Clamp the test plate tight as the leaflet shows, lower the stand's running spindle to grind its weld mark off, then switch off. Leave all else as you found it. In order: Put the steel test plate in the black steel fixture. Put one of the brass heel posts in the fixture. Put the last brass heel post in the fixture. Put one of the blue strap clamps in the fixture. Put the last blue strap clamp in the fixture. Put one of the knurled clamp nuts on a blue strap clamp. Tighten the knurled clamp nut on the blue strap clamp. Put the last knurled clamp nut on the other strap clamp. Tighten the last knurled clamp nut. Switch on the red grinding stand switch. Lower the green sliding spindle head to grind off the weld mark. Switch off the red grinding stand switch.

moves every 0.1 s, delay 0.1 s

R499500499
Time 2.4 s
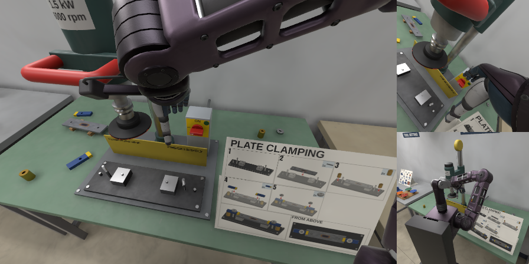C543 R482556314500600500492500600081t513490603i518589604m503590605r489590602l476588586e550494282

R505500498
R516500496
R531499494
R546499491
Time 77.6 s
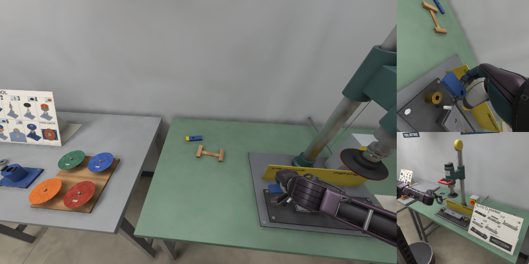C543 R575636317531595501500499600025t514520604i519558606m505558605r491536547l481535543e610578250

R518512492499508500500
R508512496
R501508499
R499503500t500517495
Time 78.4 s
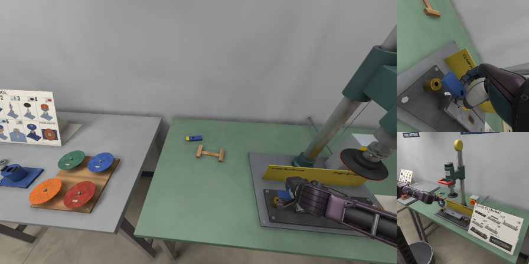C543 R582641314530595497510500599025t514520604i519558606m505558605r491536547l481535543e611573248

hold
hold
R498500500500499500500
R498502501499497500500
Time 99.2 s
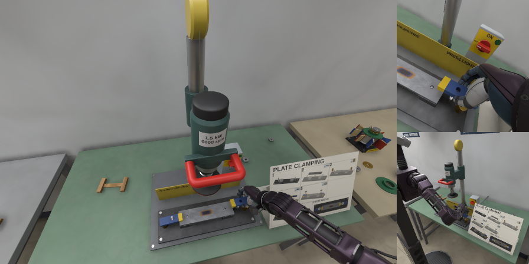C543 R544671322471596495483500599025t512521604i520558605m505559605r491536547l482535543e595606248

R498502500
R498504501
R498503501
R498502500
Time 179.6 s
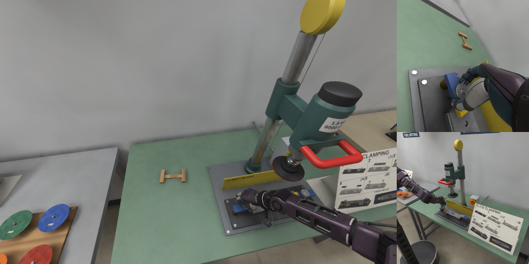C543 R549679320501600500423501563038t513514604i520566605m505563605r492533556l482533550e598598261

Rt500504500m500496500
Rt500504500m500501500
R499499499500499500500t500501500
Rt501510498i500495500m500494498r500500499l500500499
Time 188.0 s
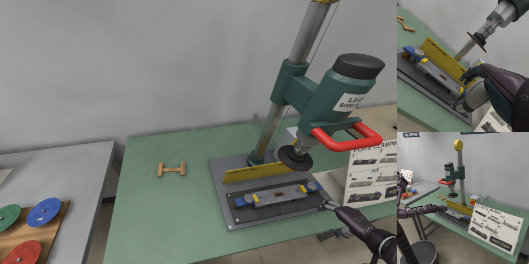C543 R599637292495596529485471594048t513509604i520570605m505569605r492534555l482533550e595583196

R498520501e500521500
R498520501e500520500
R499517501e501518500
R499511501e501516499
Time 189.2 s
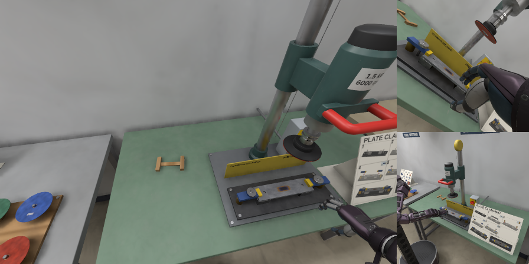C543 R600635293495596529485471594048t513509604i520570605m505569605r492534555l482533550e595583196

R522500531511504500500e489541520
R525499539519507500500e483548524
R522497542523508499500e481547528
R518495543524509497500t500506500i499495500m500495500
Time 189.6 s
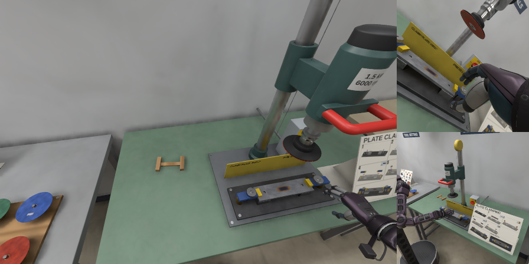C543 R610635307497589546491454588048t513509604i520570605m505569605r492534555l482533550e592598203

R516494546525509496500
R515493549524508496500i500495500m500495500
R515493552523506495500t500504500i500496500m500495500
R513493554520505494500t500504500i500496500m500495500
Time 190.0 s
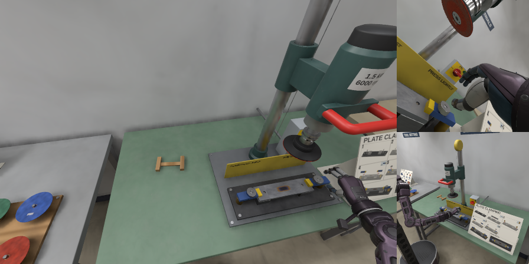C543 R617632327508567573497427568037t513515604i520564605m505564605r492534555l482533550e582617221

R509494556517503495500i500496500
R505494554514502495500t500501500i500500501m500499500
R500495546509501496500t500508499i500497500m500496499r500500499l501500499
R497497536505500498500t500500501i500500501m500499500r500499500l501500500
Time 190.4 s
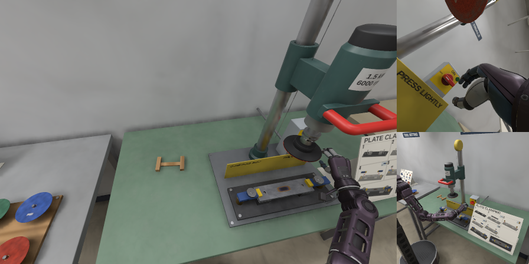C543 R622629349515548587493413549030t513518604i520561605m505560605r492534555l482533550e573623250

R496498525502500499500t500507499i500496499m500496499r500500499
R496499518t500498500i500499500m500501500r500500501l500500501
R496499516
R496499517t500499500m500501500
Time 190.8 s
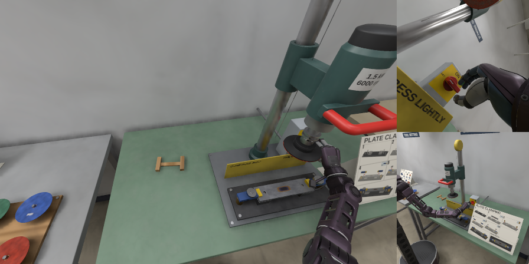C543 R620628360515545588492412546024t513522604i520559605m505558604r492534555l482533550e572620264

R496499517t500506500i500498500m500497500r500500499l500500499
R496500515t500504501i500496500m500496501r500500499l500499500
R497500511t500501500i500498500m500500501l501500500
R497500506t501506498i499495499m500498499r500500499l500500499
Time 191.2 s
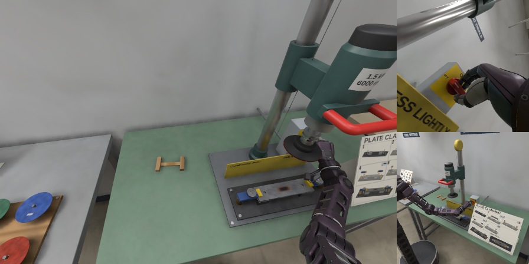C543 R619628367515545588492412546020t513524604i520557605m505556605r492534555l482532550e572616270

R498500503t502516494i499491497m500493496r500500497l500500498
Rt503524490i499487496m500488495l500500498
Rl501500498
Rt502522491i498486496m499488496r500500498l501501498
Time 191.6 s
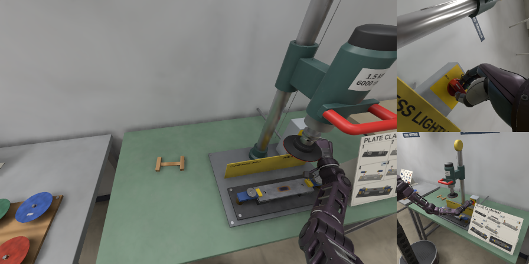C543 R619628369515545588492412546013t514529603i520555605m505554604r492534553l482533548e572615272

Ri498486496r500500498
Rt502522490r500500498l500500498
Rr500500498l500500498
hold
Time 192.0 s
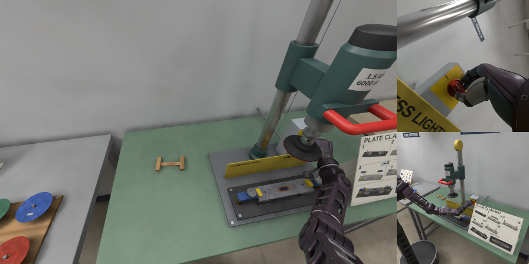C543 R619628369515544588492412546013t514529603i519554605m504553604r492534550l482533546e572615273

R499501500499500502500r500501498l500501498
R500501500498500508500
R500500500496500516500e506501493
R501500500494500526500
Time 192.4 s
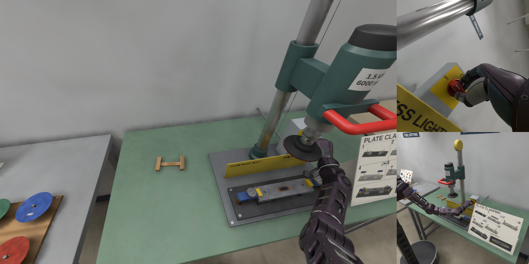C543 R619628369511546588498412547013t513529603i519554605m504554604r492535548l482534544e572615272

R502501501493501534500t503523489i499488496r500501499l500501499
R503501501492501538500
R503502501492500539500
R502502501492500539500e525486489
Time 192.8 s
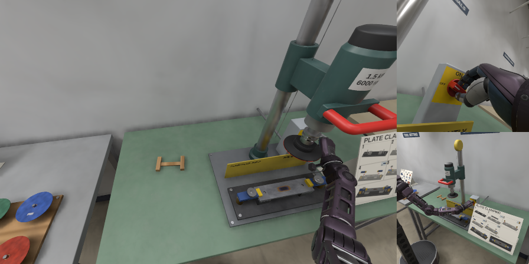C543 R619628369487554583538425554013t512528603i520553605m505554604r492535547l482535543e577615268

R502503501492500540500
R502503501492500539500
R501503501492500537500
R501503501493500533500
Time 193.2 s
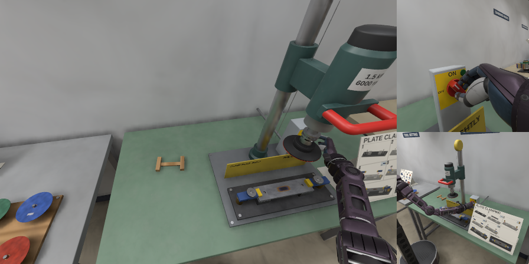C543 R620628369458546578570462560013t513528603i520553605m505554604r492535547l482535543e586609265

R500503500493500530500
R499502500494500524500
R499501500496499518500t499516494i499491497m500495497
R498501500498499509500t499504499i500498500m500499500
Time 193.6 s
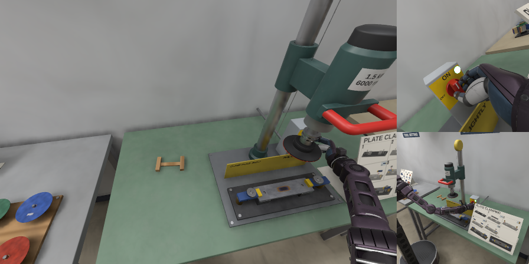C543 R620628369443533575579497561012t516528603i520554605m504552604r492535547l482535543e590604266

Rt500498500i500502500m500501500
Rt500497500i500504500m500503501
Rm500503500
hold
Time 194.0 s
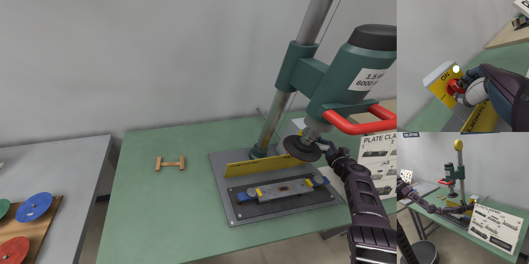C543 R619629368441530575579502562017t515526603i520557605m504554604r492535547l482535543e591603267

Rt499497500i499500500m500501500r500500501l500500501
Rm500501500l500499503
Rt498497501i500499500m501501501r500499505
hold
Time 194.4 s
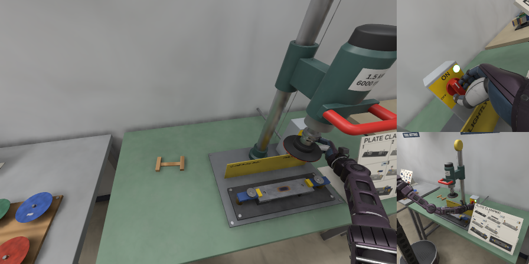C543 R619629368441530574578502562021t515523604i520558605m504556604r492535548l482534544e591603267

Rl500500501
Rr500500502l500500501
Rl500500501
R499498498l500500501
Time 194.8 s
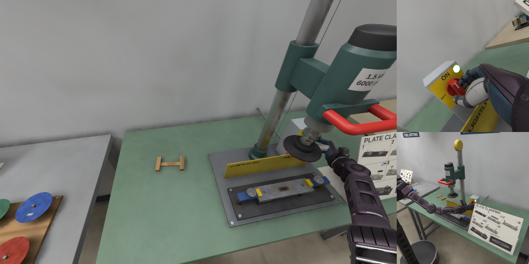C543 R619629368441530574578502562023t513521604i520557605m505557605r492534553l482534546e591603267

Rl500500501
R499498498
Rm500501500r500499501l501499502
hold
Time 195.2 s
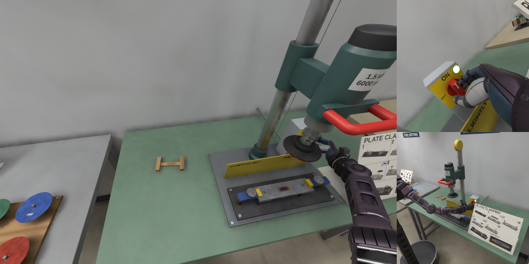C543 R619628368441530574578502562023t513521605i520557605m505557605r492534553l481534547e591603266

Ri500501500r500500501l501499502
Rr500500501
R499499494l500500501
R502499484
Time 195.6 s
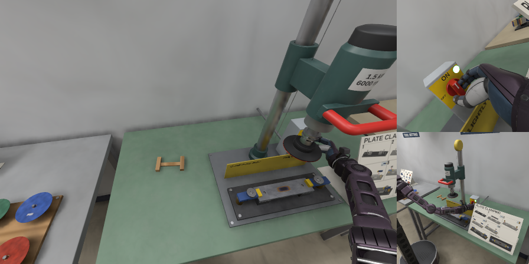C543 R619628368441530574578502562024t513521605i520558605m505558605r492534555l482533549e591603266

R505496469500499498500e515500466
R508491454499495495500e520496453
R510483445499490490500t499489500i500511500m500511500e521490450
R511473445499486485500e519483454
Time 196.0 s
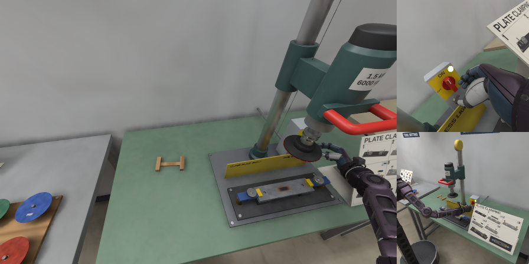C543 R622626353439534571576499565024t513521605i520558605m505558605r492534555l482533550e596603253

R510463452500484481500
R508454460501482480500
R505449465503482479500
R502448465506482479500
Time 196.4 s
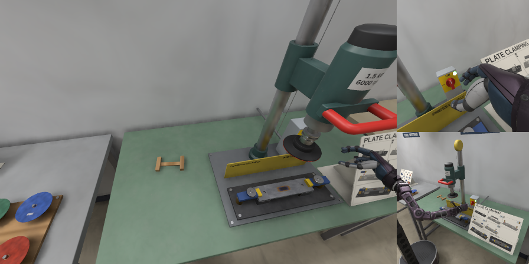C543 R626611334436551557556480580045t512511605i520569605m505568605r492534555l482533550e604594236

R499449463509483480500
R497451460512485481500
R494453458514487481500e496501480
R491455456516490482500e493506479
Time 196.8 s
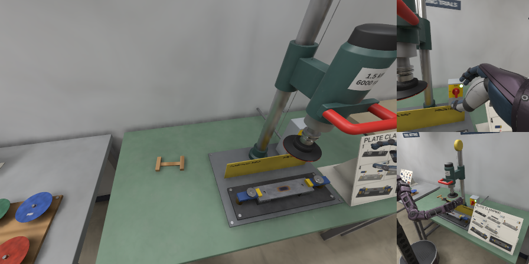C543 R626590318441562552529456585046t512511604i520569605m505569605r492534555l482533550e605590227

R487455457519492484500e490511480
R481455459521494486500
R474456465521497486500
R466457473522499487500
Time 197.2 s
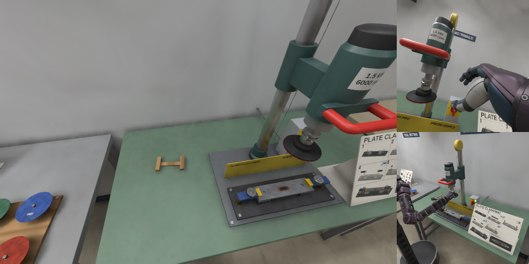C543 R620571301451560563507431572046t512511604i520569605m505569605r492534555l482533550e601594219

R459459483522501488500
R452463494521502489500e484520500
R451470503517502491500e488515501
R458480510510501495500
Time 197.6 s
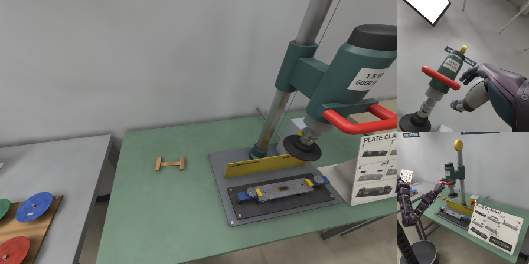C543 R603555296462547580494413549046t512511604i520569605m505569605r492534555l482533550e595602216

R469489513
R479497515
R486502515i500499500m500499500
R490505515
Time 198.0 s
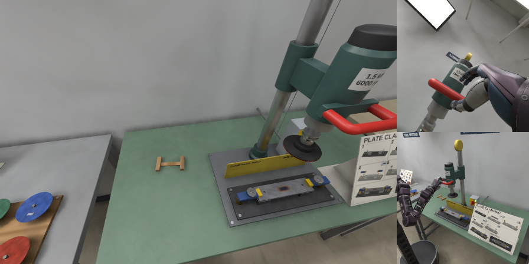C543 R592551301464543582492410544046t512511604i520569605m505569605r492534555l482533550e594603216

R492507515t501503500
R492508515t501513499i499495500m500495499r499500499l500500499
R493507513t500505500i500495500m500495500r500500501l500500501
R495505510t500504500i500495500r500500501
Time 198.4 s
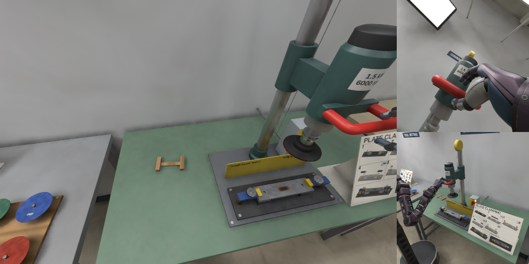C543 R589554307463543582492410544036t513517604i520566605m505565605r492534555l482533549e594604218

R497502506t500502500i500496500m500496500r500500501l500500501
Rt500503500i500496500m500495500
Rt500503500i500496500
R498500500t500503500i500496500m500496500
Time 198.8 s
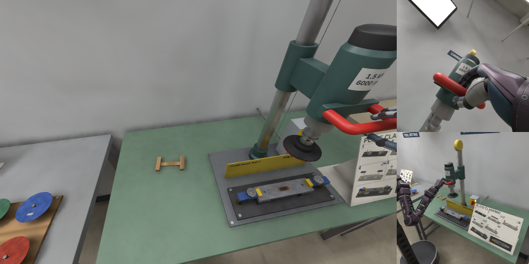C543 R588555309464543583492410543028t513520604i520560605m505560605r492534556l482533550e594604219

Rt500504500i500496500m500496500
Ri500496500m500496500
Rt500504500i500496500m500501500
Rt500504500i500501500m500501500
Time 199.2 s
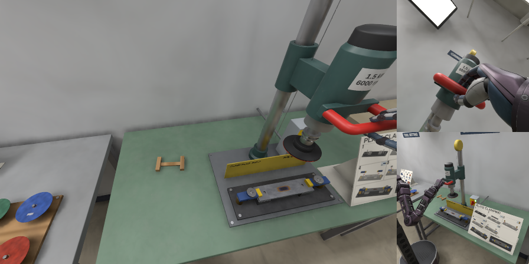C543 R588555309464543583492410543021t513523604i520557605m505557605r492534556l482533550e594604219

hold
Rt500508497i499494498m500494498r500500499l500500499
Rt502519493i498487497m499489496r500500497l500500498
Rt503528487i498483495m499484494l501500498
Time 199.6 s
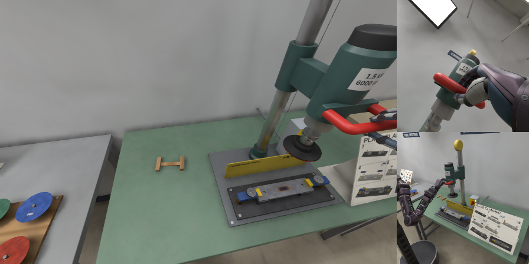C543 R588555309464543583492410543018t513526604i520556605m505557605r492534555l482533550e594604219

Ri498485495l501500498
Rt503528487i498485495r500500498l501500498
Rr500500498
Rr500500498l500500498
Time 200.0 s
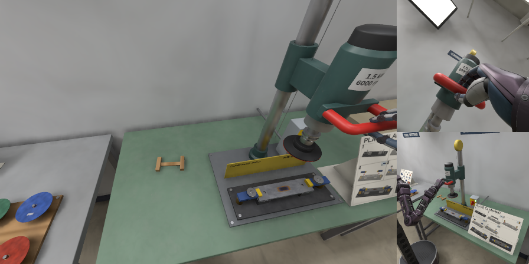C543 R588555309464543583492410543016t513527604i520555605m505556605r492534552l483533547e594604219

hold
Rr500500498l500500498
hold
R499500502
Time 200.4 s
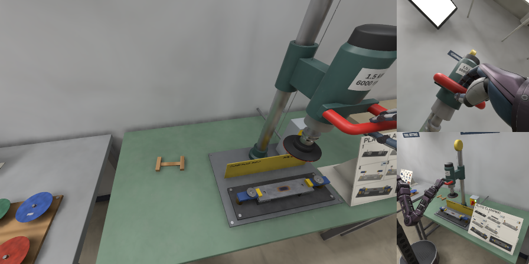C543 R588555309464543583492410543016t513527604i519555605m505556605r492533550l482533545e594604219

R499501503r500501498l500501498
hold
hold
R499506503
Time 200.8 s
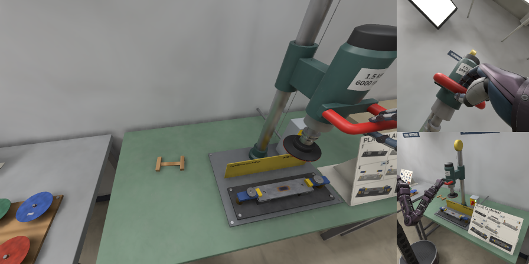C543 R588555310464543583492410543016t513527604i520555605m505556605r492534548l482534543e594605220

R499514504r499501499l500501499
R499530505t503526488i498483494m500484493
R498545506t502523489e476523494
R498556507t503522489i498480494m499482493r500501500e469527494
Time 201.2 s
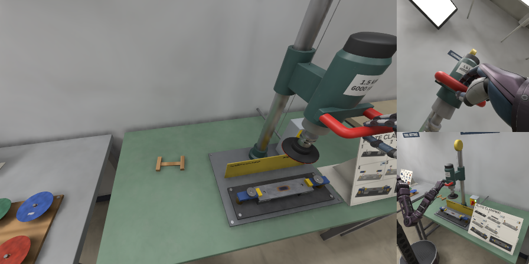C543 R589562310464541583493409542016t513532603i520560606m506560606r491535547l482535543e592608221

R498561507e465528495
R498564506e463526497
R499563503t501516493i497476493m500480492e464522498
R499563501t501514493i497477493e467519499
